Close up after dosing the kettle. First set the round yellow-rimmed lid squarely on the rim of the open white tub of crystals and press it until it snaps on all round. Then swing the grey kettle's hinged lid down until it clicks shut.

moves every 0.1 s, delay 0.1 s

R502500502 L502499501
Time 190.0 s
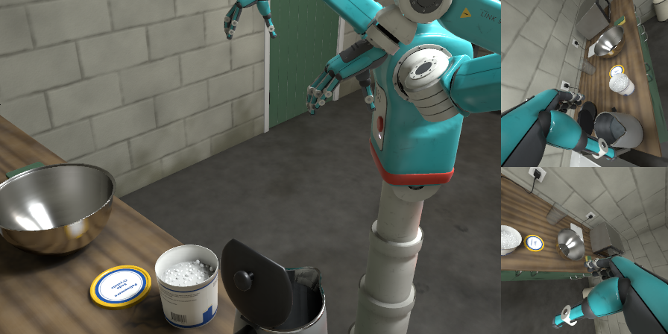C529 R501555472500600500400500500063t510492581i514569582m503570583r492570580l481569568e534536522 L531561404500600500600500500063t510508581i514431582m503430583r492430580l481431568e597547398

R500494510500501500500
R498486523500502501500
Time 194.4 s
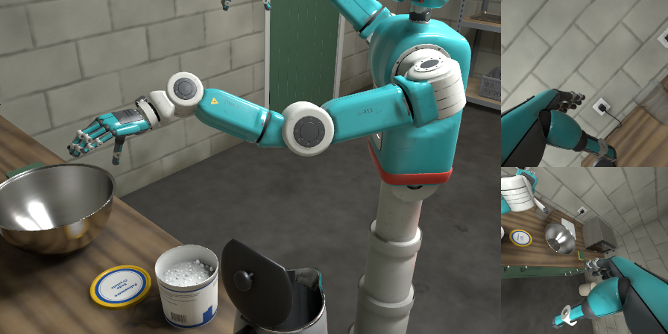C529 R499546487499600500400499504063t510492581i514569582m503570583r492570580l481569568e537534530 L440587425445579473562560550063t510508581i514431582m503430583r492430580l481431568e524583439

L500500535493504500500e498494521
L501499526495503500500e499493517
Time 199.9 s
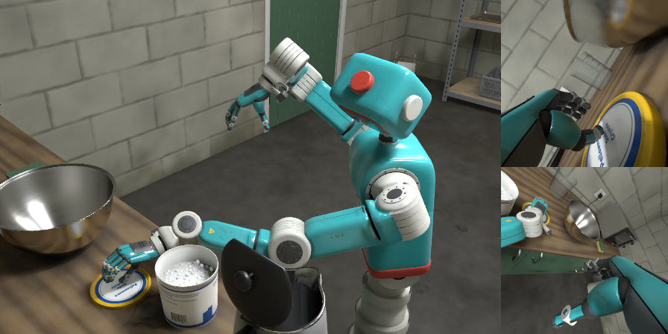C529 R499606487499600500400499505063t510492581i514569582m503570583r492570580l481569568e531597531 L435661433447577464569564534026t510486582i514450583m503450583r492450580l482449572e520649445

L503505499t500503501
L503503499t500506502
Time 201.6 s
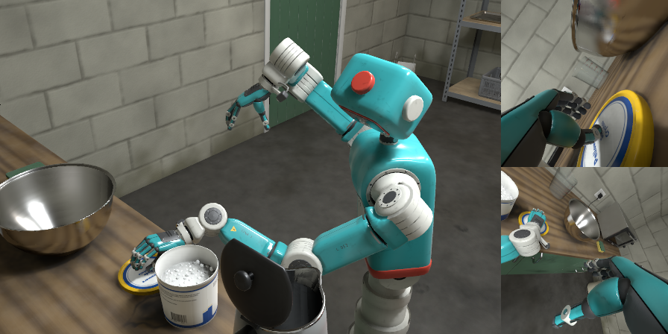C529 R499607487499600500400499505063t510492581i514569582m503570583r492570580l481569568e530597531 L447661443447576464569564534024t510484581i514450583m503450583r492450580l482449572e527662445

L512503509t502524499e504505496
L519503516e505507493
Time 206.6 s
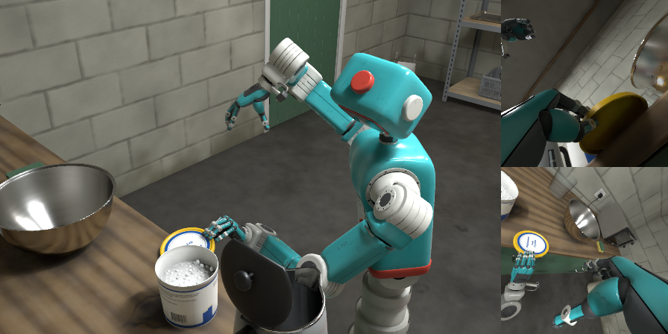C529 R499607487499600500400499505063t510492581i514569582m503570583r492570580l481569568e531597531 L476657467423502437501600502000t510475582i513466583m503466582r493467580l482470572e535671446

L501448500498492502500
L502450494498492503500m500503498r500502499
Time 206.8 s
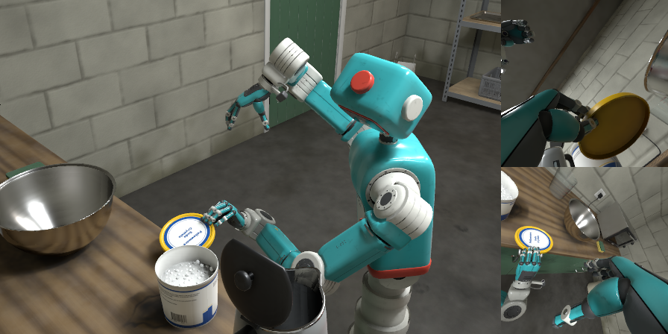C529 R499607487499600500400499505063t510492581i514569582m503570583r492570580l481569568e531597531 L476643467427500431500600500000t511475582i514466583m503466582r492467580l482470572e532668447

L504456485497491503500
L506471472497491503500
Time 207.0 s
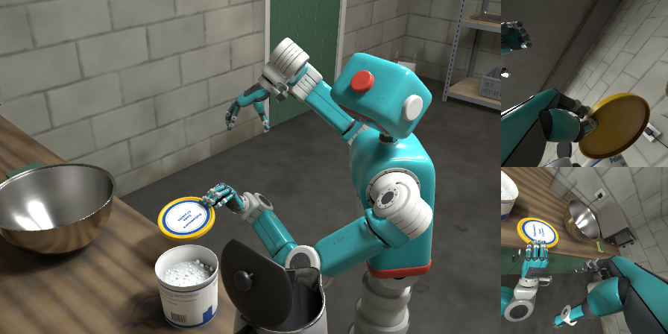C529 R499607487499600500400499505063t510492581i514569582m503570583r492570580l481569568e531597531 L476636466430498428498600498000t511475582i514466583m503466582r492466580l482470572e530665446

L507485460497491503500e498497471
L508496454497491502500e503500465
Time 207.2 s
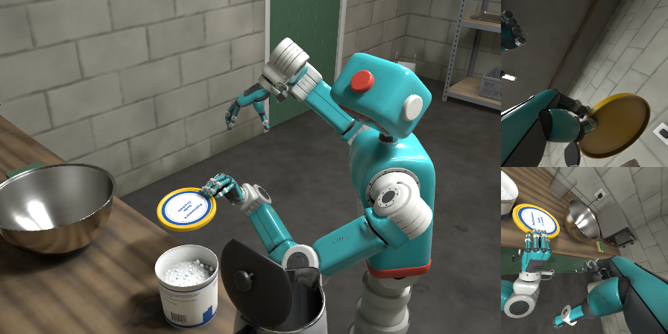C529 R499607487499600500400499505063t510492581i514569582m503570583r492570580l481569568e531597531 L477631459436495424497600496000t511475582i514466583m503466582r491466580l482470572e529665440

L508501452497491502500
L508503453497492502500
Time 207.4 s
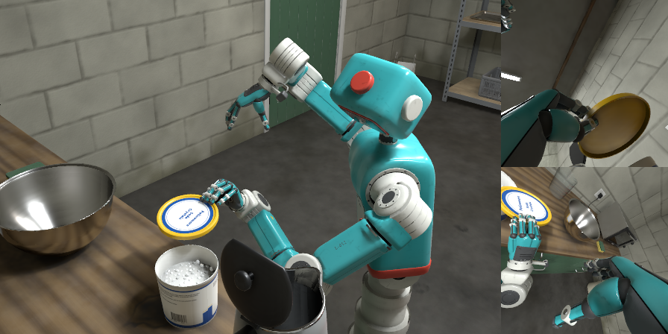C529 R499607487499600500400499504063t510492581i514569582m503570583r492570580l481569568e531597531 L479630449441492420496600493000t511475582i514466583m503466582r491466580l482470572e531666432

L508502457498492502500
L506501473
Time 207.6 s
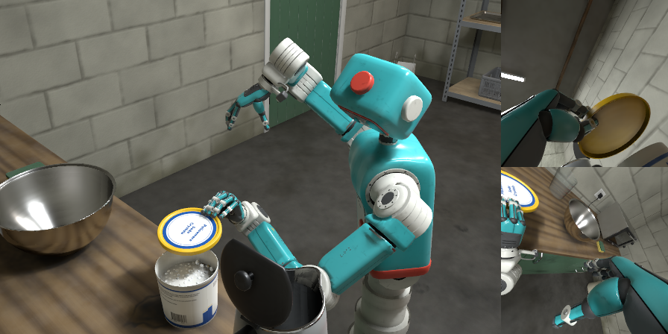C529 R499606487499600500400499504063t510492581i514569582m503570583r492570580l481569568e531597531 L480631439446489417494599491000t511475582i514466583m503466582r491466580l482470572e534666426

L503500490499498501500r501504498
hold
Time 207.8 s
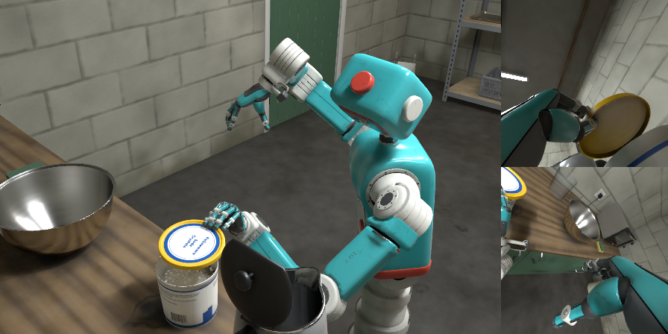C529 R499606487499600500400499504063t510492581i514569582m503570583r492570580l481569568e531597531 L481631434448489415494599491000t511475582i514466583m503466582r491466580l482470572e535666424

L501499502500500500500
L501500502
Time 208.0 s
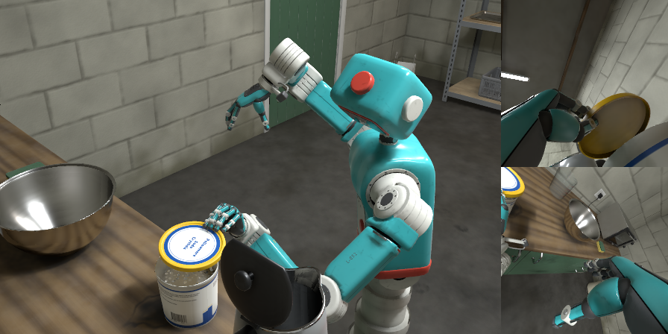C529 R499607487499600500400499505063t510492581i514569582m503570583r492570580l481569568e531597531 L481631434449488415494599490000t511475582i514466583m503466582r492466580l482470572e535666424

L501505501
L502511501
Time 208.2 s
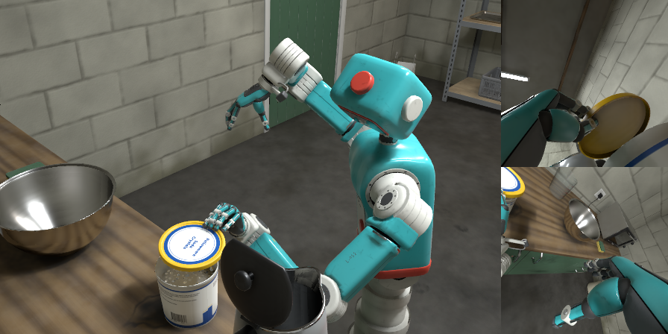C529 R499607487499600500400499505063t510492581i514569582m503570583r492570580l481569568e531597531 L481632434448489415494599490000t511475582i514466583m503466582r492466580l482470572e535666424

L502515502
L502514502
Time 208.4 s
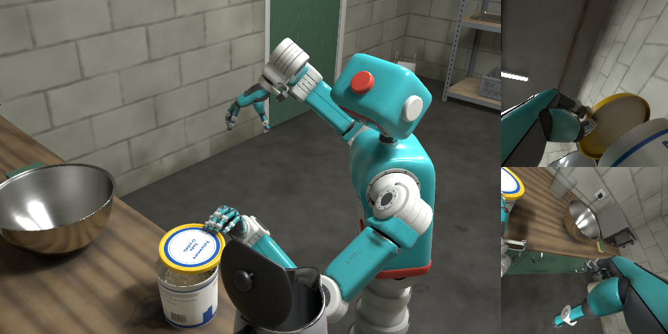C529 R499607487499600500400499505063t510492581i514569582m503570583r492570580l481569568e531597531 L481635434448489415494599490000t511475582i514466583m503466582r492466580l482470572e536667424

L501508502
hold
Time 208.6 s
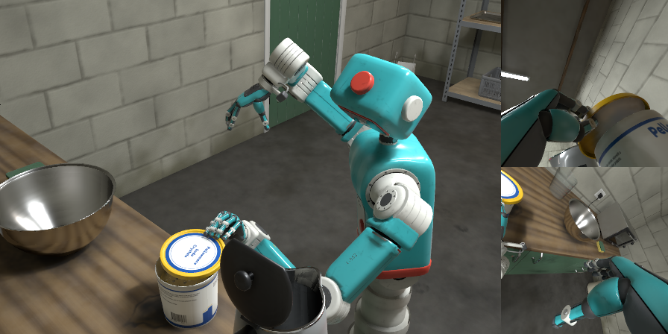C529 R499607487499600500400499505063t510492581i514569582m503570583r492570580l481569568e531597531 L481637434448488415494599490000t511475582i514466583m503465582r492466580l482470572e536668425

hold
hold
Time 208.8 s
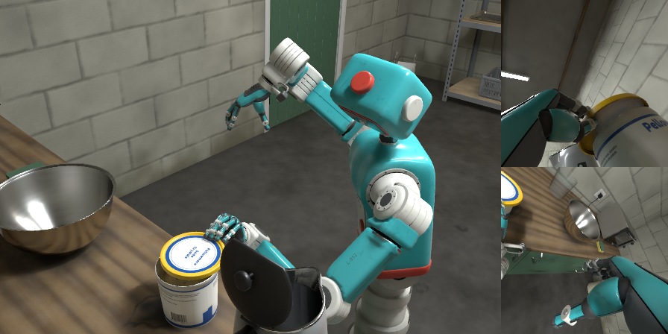C529 R499607487499600500400499505063t510492581i514569582m503570583r492570580l481569568e531597531 L481638435448488415494599490000t510475582i514466583m503465582r492466580l482470572e536668425

hold
hold
L502499501
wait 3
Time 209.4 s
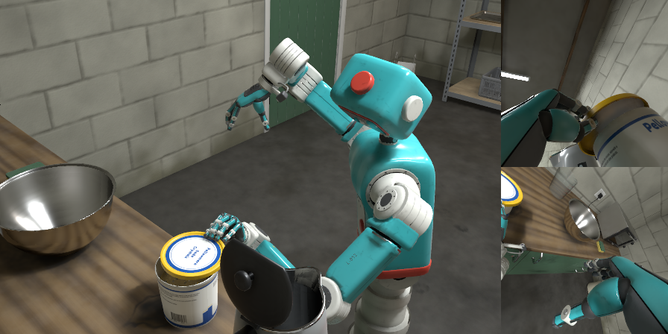C529 R499607487499600500400499505063t510492581i514569582m503570583r492570580l481569568e531597531 L481638435448488415494599490000t510475582i514466583m503465582r492466580l482470572e536668425

L501500501t500491497i499508497m500502499r500502499
L501501500t500499500i500501500m500501500r500501500
Lt500502500i500498500m500498500r500498500l499498500
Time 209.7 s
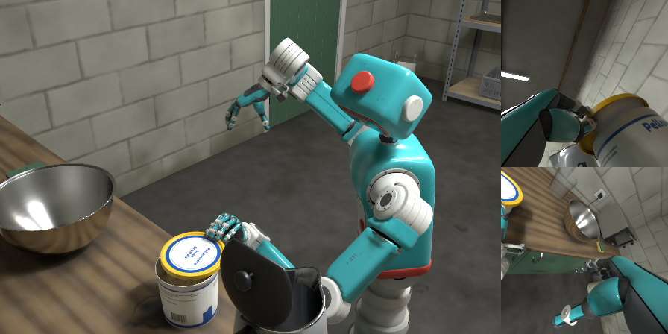C529 R499607487499600500400499505063t510492581i514569582m503570583r492570580l481569568e531597531 L481638435448489415494599490001t510476582i514466583m503465582r491465581l482470572e536668425

L502501499t500504500i500496500m500496500r500496500l499496500
L502502499501500499500t500510500i500487499m500489500r499487499l499488501
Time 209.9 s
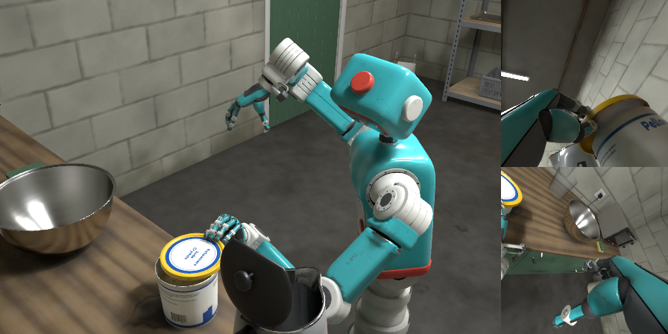C529 R499607487499600500400499505063t510492581i514569582m503570583r492570580l481569568e531597531 L481638434448489415494599490004t510478582i514465583m503463582r491464580l482468572e536668425

L502503500503500498500t500516499i500479498m500486500r500487500l499481501
L501504500508500496500t500510500i500484499
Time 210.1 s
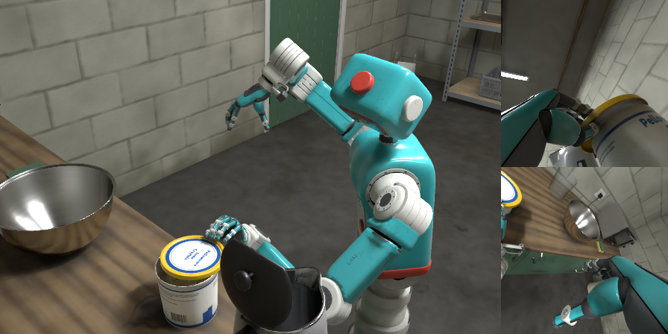C529 R499607487499600500400499505063t510492581i514569582m503570583r492570580l481569568e531597531 L481639434448493415496600494027t510488582i514451583m503453582r491453580l481455573e537668425

L501505500511500494500t500504500i500494499m500494500r501494500
L501504500508500495500i500501500l501495499
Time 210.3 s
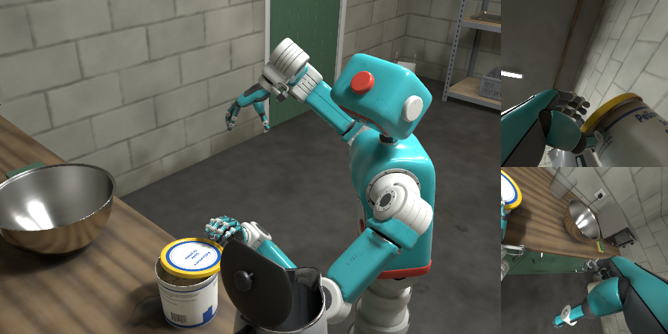C529 R499607487499600500400499505063t510492581i514569582m503570583r492570580l481569568e531597531 L481641434448500415500600500032t510490582i514447583m503450582r491450580l481450573e537669427

hold
hold
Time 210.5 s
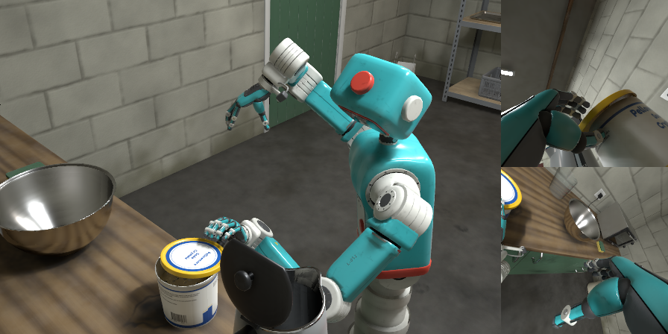C529 R499607487499600500400499505063t510492581i514569582m503570583r492570580l481569568e531597531 L481641434448504415502600503031t510490582i514449583m503449582r492449580l481448573e537670427

L502499501500500500500
hold
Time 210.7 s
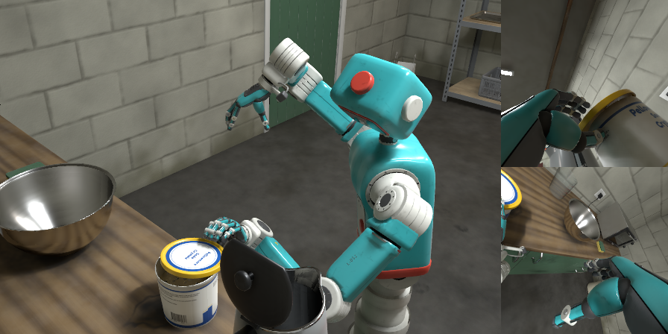C529 R499607487499600500400499505063t510492581i514569582m503570583r492570580l481569568e531597531 L481641434448504415502600503031t510490582i514449583m503449582r492448580l481447572e537670427

hold
L507500511502500499500
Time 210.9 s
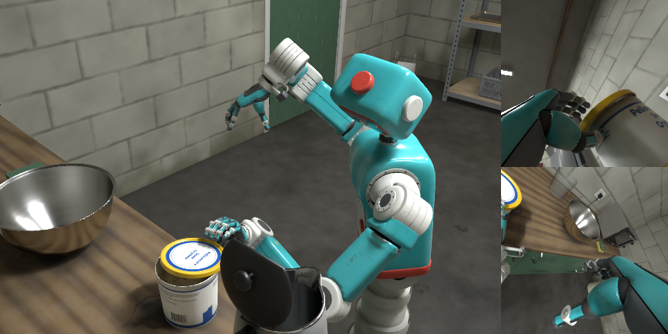C529 R499607487499600500400499505063t510492581i514569582m503570583r492570580l481569568e531597531 L481641434448504415502600503031t510490582i514449583m503449582r492448580l481447572e537670427

L511503521504500498500e501508519
L510509518504500498500
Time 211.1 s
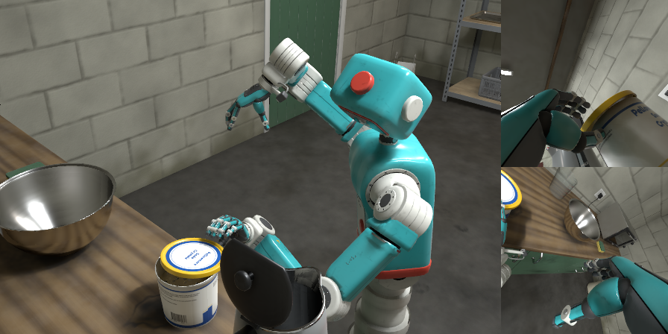C529 R499607487499600500400499505063t510492581i514569582m503570583r492570580l481569568e531597531 L484643440448508415504600507031t510490582i514449583m503449582r492448580l481447572e537671431

L505514508
L501510499
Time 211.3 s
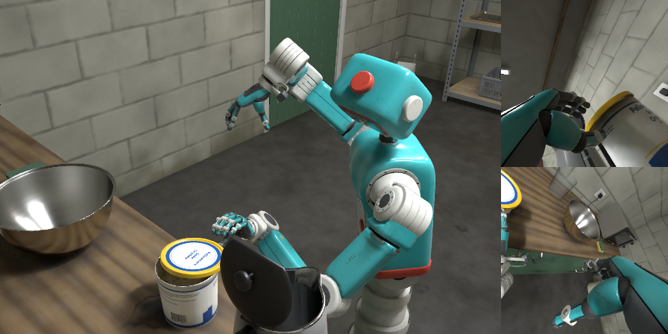C529 R499607487499600500400499505063t510492581i514569582m503570583r492570580l481569568e531597531 L484646441448509415504600508031t510490582i514449583m503449582r492448580l481447572e538673433

L498504494
L497500493
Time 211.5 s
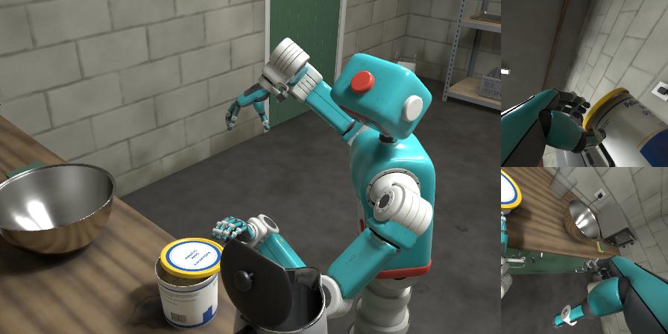C529 R499607487499600500400499505063t510492581i514569582m503570583r492570580l481569568e531597531 L484646439448509415505600508031t510490582i514449583m503449582r492448580l481447572e538673432

L497498493
L497498493
